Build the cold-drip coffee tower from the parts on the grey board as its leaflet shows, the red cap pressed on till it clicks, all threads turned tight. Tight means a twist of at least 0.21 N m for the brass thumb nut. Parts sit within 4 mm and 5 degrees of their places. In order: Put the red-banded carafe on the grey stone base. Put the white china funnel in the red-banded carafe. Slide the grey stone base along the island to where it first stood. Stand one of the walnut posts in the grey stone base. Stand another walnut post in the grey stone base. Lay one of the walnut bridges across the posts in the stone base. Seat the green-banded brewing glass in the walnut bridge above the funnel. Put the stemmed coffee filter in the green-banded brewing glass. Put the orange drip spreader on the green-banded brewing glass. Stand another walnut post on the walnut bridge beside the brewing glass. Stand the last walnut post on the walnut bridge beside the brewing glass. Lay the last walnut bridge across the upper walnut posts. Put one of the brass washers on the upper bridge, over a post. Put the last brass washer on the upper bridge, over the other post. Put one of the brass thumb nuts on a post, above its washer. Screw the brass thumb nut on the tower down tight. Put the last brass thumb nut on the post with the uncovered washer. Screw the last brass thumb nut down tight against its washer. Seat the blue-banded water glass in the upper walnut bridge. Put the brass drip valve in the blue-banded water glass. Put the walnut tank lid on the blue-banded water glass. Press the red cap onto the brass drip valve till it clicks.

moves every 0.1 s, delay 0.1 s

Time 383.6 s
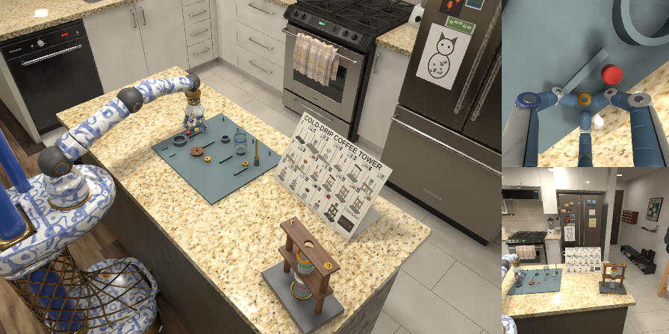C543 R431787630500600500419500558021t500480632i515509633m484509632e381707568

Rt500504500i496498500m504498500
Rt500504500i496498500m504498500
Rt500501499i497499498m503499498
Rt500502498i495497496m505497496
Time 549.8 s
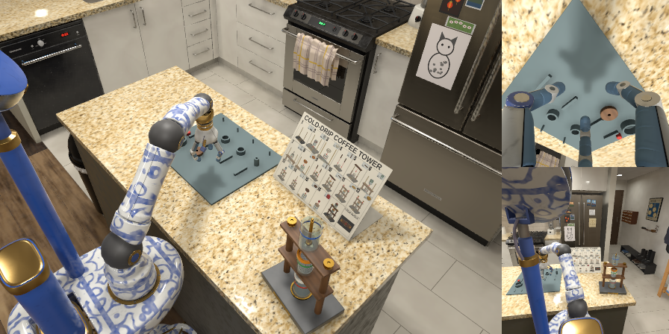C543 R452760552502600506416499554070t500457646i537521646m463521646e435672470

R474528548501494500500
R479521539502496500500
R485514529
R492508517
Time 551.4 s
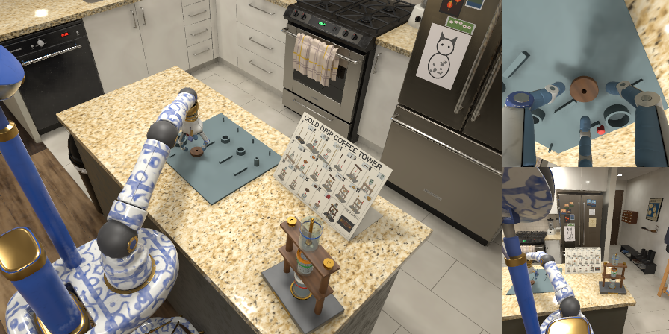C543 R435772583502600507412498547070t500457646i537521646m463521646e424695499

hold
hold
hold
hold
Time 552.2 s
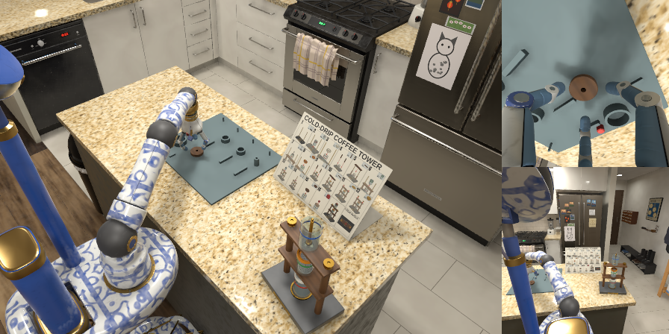C543 R435772583502600507412498547070t500457646i537521646m463521646e424695500

hold
hold
hold
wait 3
R501510501
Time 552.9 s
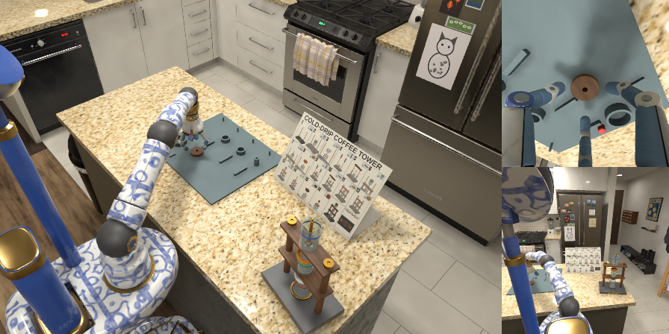C543 R435772584502600507412498547070t500457646i537521646m463521646e424696500

R501521502
R501525502
R500521500t500503500i498499500m502499500
R500512500t500505500i496498500m504498500
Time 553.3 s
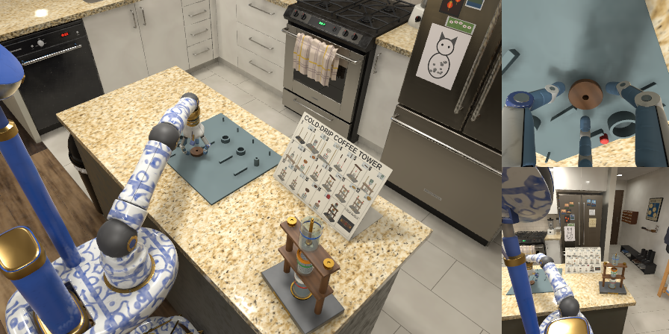C543 R436780584502600507412498547070t500457646i537521646m463521646e424699501

R500505500
Rt500505500i496498500m504498500
Rt500505500i496498500m504498500
Rt500505500i496498500m504498500
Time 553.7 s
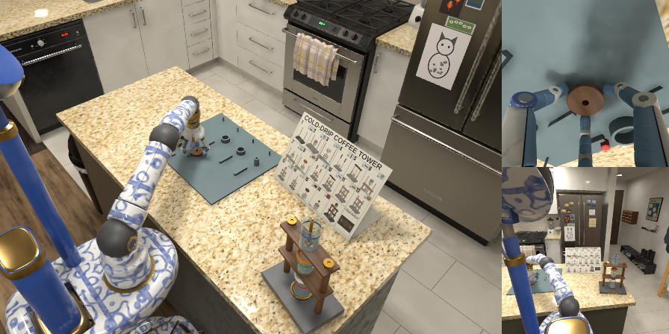C543 R436783584502600507412498547061t500462647i534520646m466520647e425700502

Rt500505500i496498500m504498500
Rt500501500i500499500m501500500
Rt500504499i495497499m506496499
R500499499t500508498i489493497m511493497
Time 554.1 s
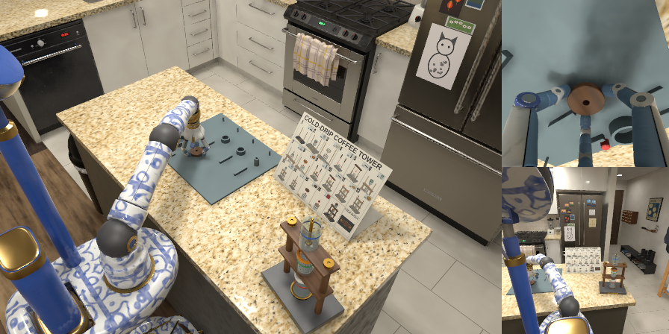C543 R436782584502600507412498547056t500466647i532518647m468519647e425700502

R500492499t500511496i485492495m515491495
R501485498m514492495
R505482491500501500500
R510480482499503500500t500510497
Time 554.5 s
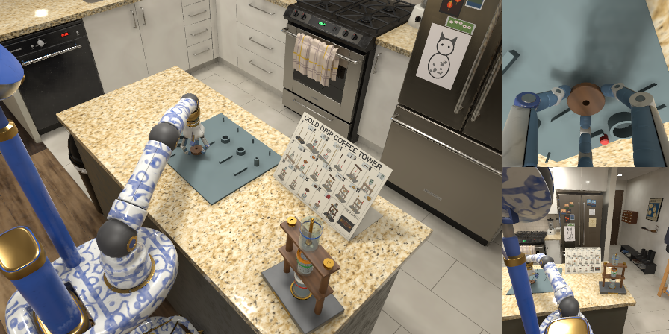C543 R436780584502600507412498547052t500467646i530517646m470518646e424698501

R517476470499505500500
R522471461500506500500
R525468453500508500500
R527466449499509501500
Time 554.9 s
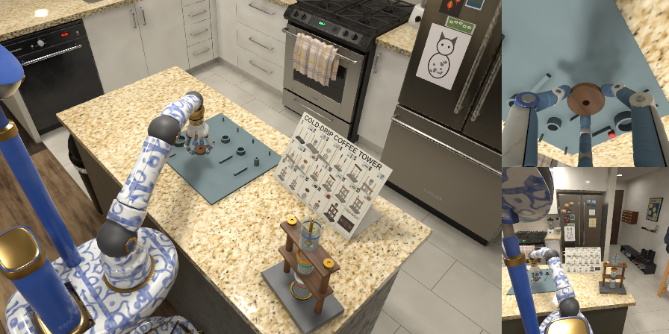C543 R443768570502600507416498554052t500467646i530517646m470518646e428685491

R529466448498510501500
R529466448498511500500
R529466448499512500500
R529466448499512501500
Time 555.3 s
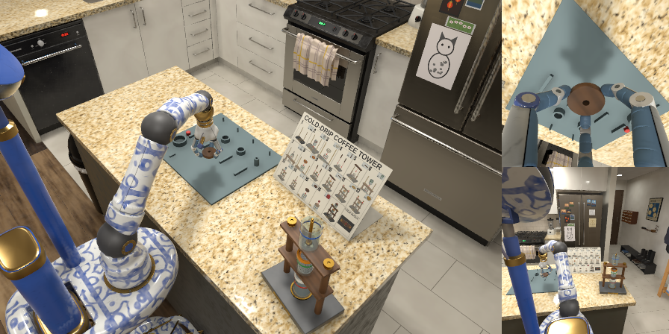C543 R454756551503600507424498564052t500467646i530517646m470518646e429668473

R529467448498512501500
R529468448498512500500
R529469447499512500500
R530470446499513500500
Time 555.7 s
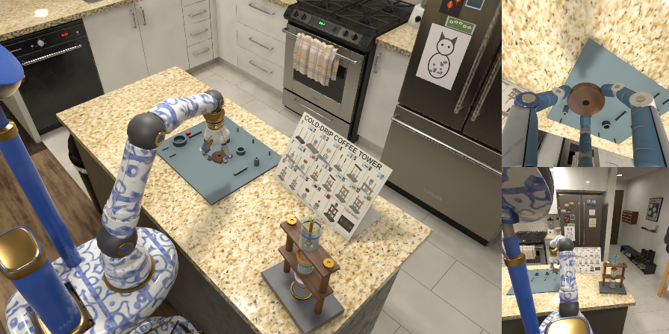C543 R467741527504600506438498578052t500467646i530517646m470518646e426658457

R531471446499513500500
R531471446499512501500
R531472445499511501500
R531473445499511500500
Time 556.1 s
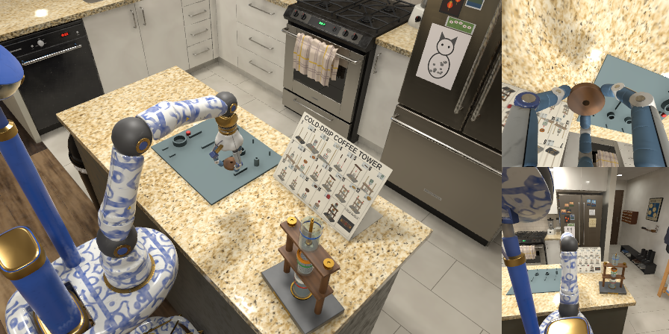C543 R479729504504600505453498588052t500467646i530517646m470518646e420652445

R530473445499510500500
R530474446499509500500
R528475451499507500500
R524477458499506500500
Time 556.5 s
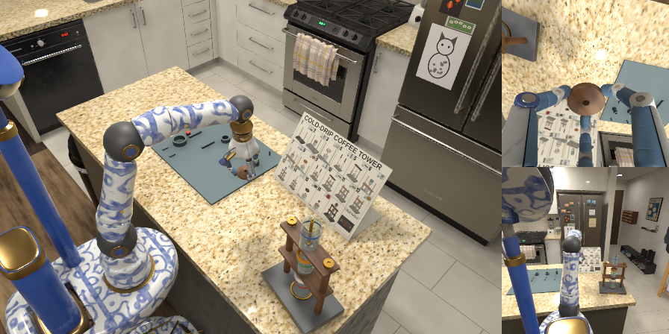C543 R489719484505600505464498593052t500467646i530517646m470518646e417650438

R518482469
R512487479
R506493489
hold
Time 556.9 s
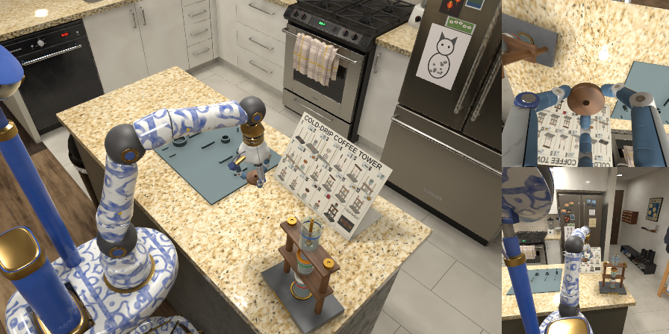C543 R497711469505600504469498595052t500467646i530517646m470518646e419651436

Ri486494495
hold
hold
B500493500
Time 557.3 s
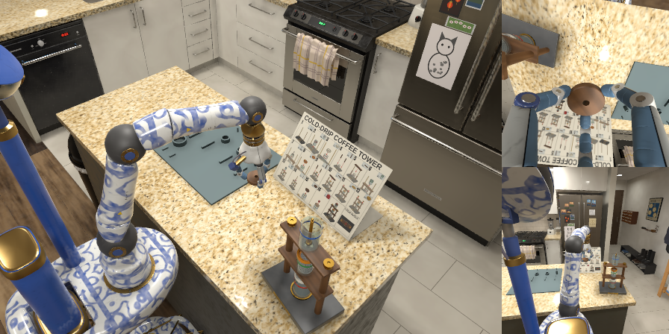C543 R497711469505600503469498595052t500467646i530517646m470517646e419651436

B499480499
B499468499
B499462499
B499462499
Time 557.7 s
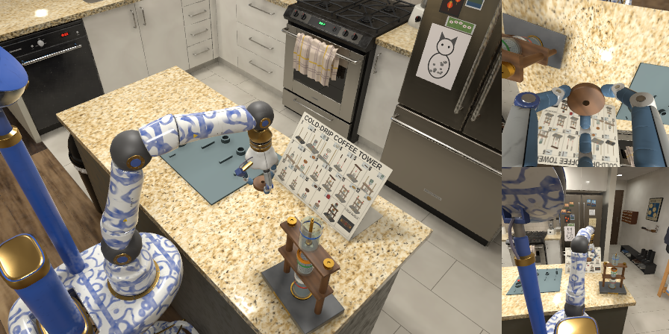C543 R502711463505600503469499595052t500467646i530518646m469517646e423651430

B499468499
B499480499
hold
hold
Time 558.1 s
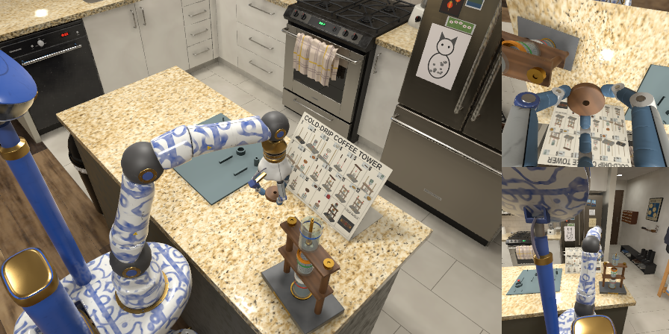C543 R511711452505600504470498595052t500467646i530518646m469517646e432651420

hold
hold
hold
hold
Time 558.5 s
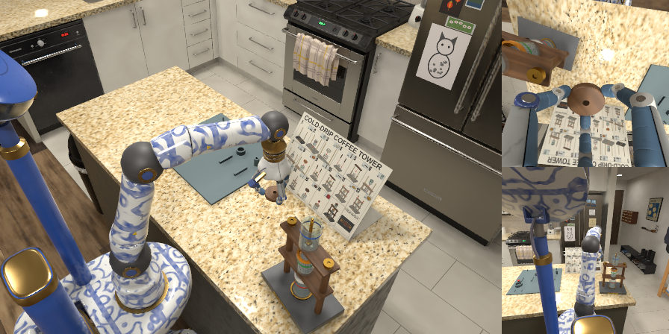C543 R510711452505600503470498595052t500467646i530518646m469517646e432651419

hold
hold
R503492494500501500500
R506483488500503500500
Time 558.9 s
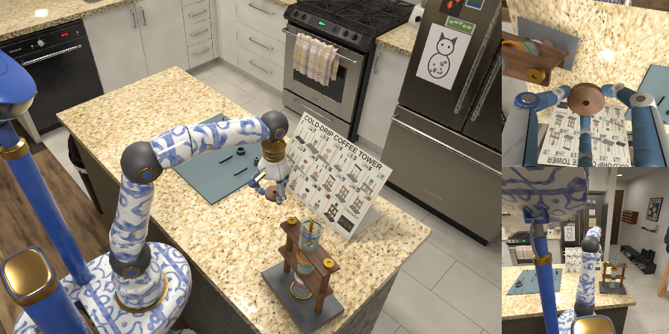C543 R510711452505600503470498595052t500467646i530518646m469517646e432651420

R510474479500505500500
R514468472500507500500
R518464464500510500500
R521463458500512500500
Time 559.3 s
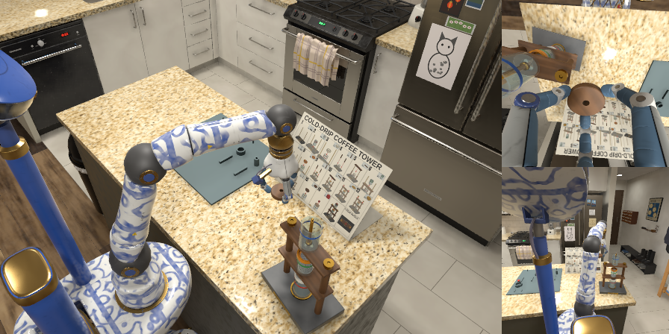C543 R514701444506600503476498597052t500467646i530518646m469517646e434651419

R525466454500513500500
R526473454500512500500
R525485458500509499500
R522496465500507499500
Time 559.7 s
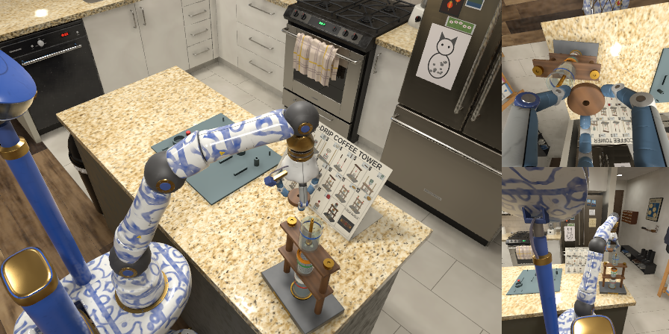C543 R524686424506600503495498600052t500467646i530518646m469517646e445655416

R517505475
R512509485500502500500
R506507493
hold
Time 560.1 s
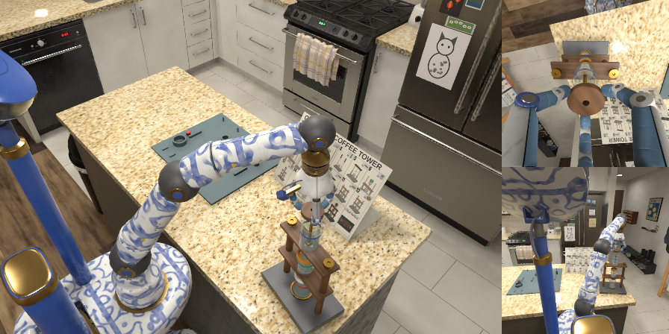C543 R531688414507600503500497600052t500467646i530518646m469517646e452659413

hold
hold
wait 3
R501501500
R502503500t500509498i486494496m515493495
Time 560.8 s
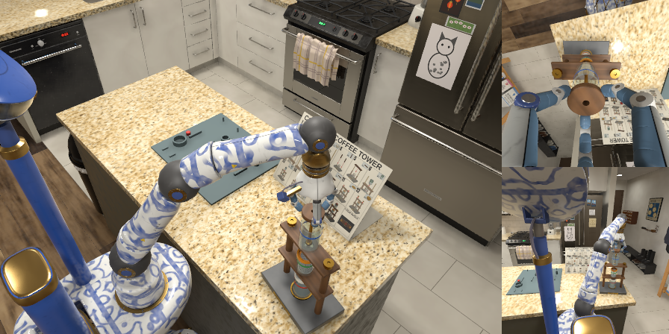C543 R531688414507600503500497600052t500467646i530518646m469517646e452659413

R502505500
R501505500
R500505500
R500505500
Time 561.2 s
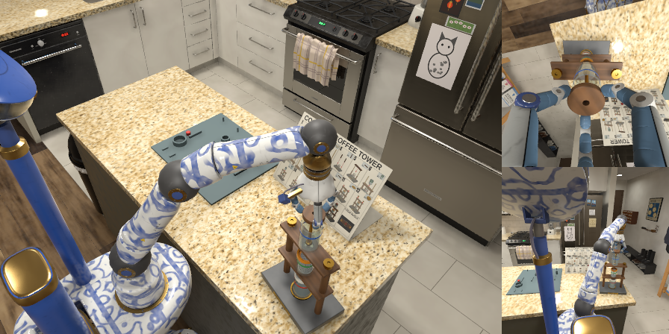C543 R532690414507600503500497600052t500467646i530518646m470518646e452659413

R500506500
R500506500
R500505500
R500505500
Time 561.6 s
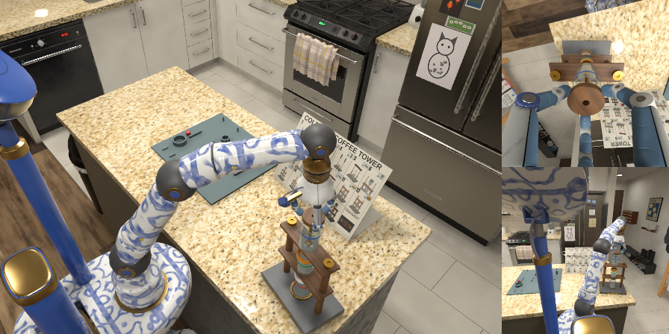C543 R532693414507600503500497600052t500467646i530518646m470518646e451658413

R500505500
R500505500
R500505500
R499506500
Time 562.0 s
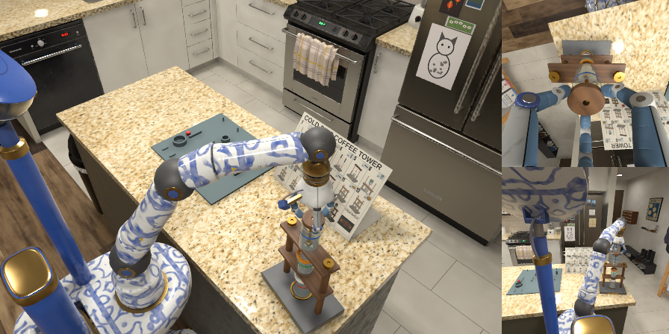C543 R532695414507600503500497600052t500467646i530518646m470518646e450658413

R499506500
R500506500
R500505500
R500505500
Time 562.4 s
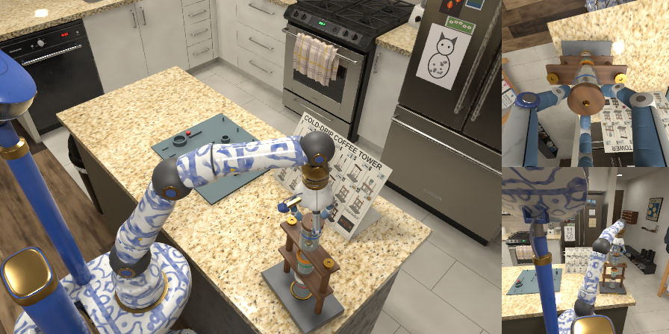C543 R532698414507600503500497600052t500467646i530518646m470518646e449657413

hold
hold
hold
R500500500
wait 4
Rt500505499i492496498m508496498
Rt500501500i499500500m501500500
Rt500499500i501500500m499500500
Rt500498500i501501500m499501500
Rt500498500i502501500m499501500
Rt500497500m498501500
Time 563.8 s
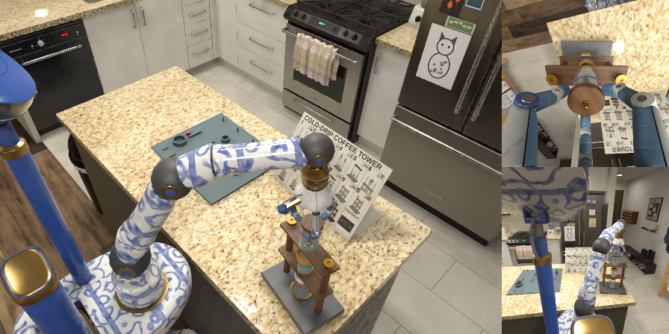C543 R532699414507600503500497600057t500465647i532519646m468519647e449657413

Rt500496500i503502500m497502500
Rt500496500m498501500
hold
R500497500t500497500i502501500m498501500
R500489500t500496500i502501500m497501500
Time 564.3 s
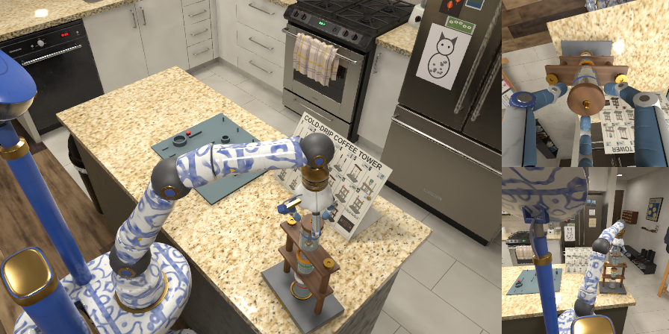C543 R532699414507600503500497600064t500460647i535520646m466520647e449657413

R500481501t500504500i497498500m503498500
R496479504t500511500i492495500m509495500
R490482511500498501500t500512500i490494500m510494500
R481486524500494501500t500512500i490494500m511494500
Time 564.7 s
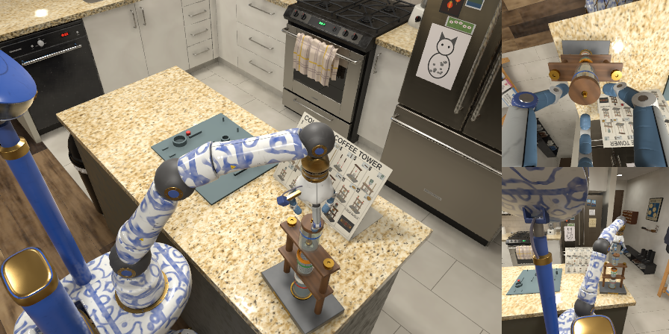C543 R531692415507600503500497600059t500463647i533519646m467519647e450658413

R474492535499490500500t500511500i490494500m511494500
R470502546498484500500t500505500i492495500m505497500
R470513551498479501500t500505500i496498500m505497500
R475524553498476501500t500502499m502499499
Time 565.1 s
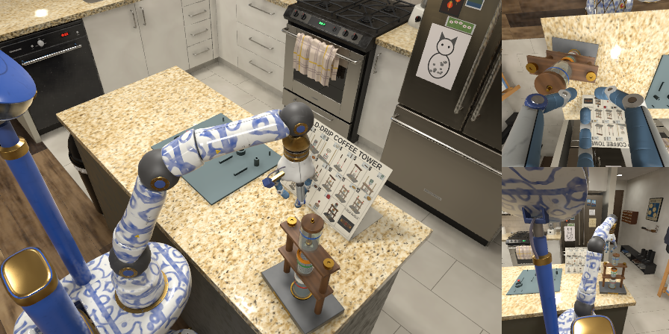C543 R520690431506600502482500598031t500476647i521512646m479512647e442654416

R479532552498474501500t500506498i495497498m507496497
R483537550497473501500t500501500i499499500m501499500
R486539549498472501500t500502500i496498499m504498499
R488541548498472501500t500505498i494496497m506496497
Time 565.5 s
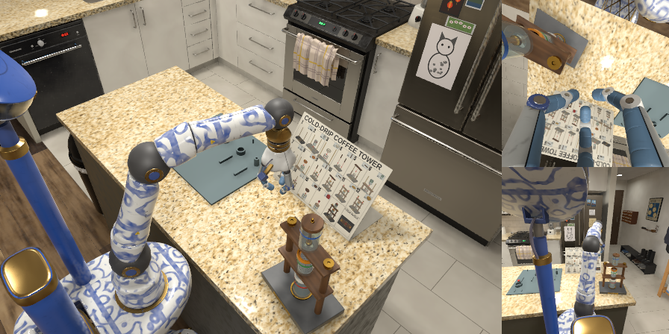C543 R512704453505600499446503584024t500480646i518510646m483510646e435652420

R488542547498472501500t500499501i501501501m499501501
R489543548499472501500t500497501
R490543548499473502500
R490542548499474502500i502501501
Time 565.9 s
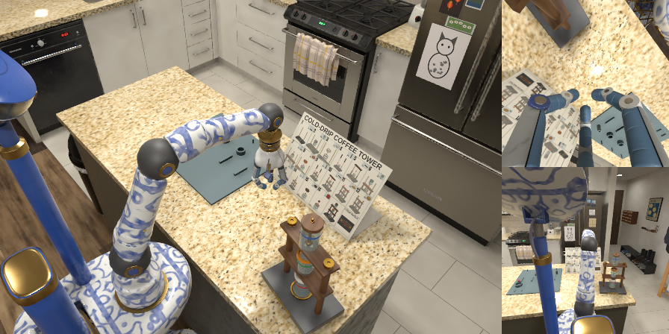C543 R508720470503600498420504560022t500480646i517510646m484509646e439654426

R490542549499476501500
R488541549499478501500
R488539549500480501500
R489535546500484501500
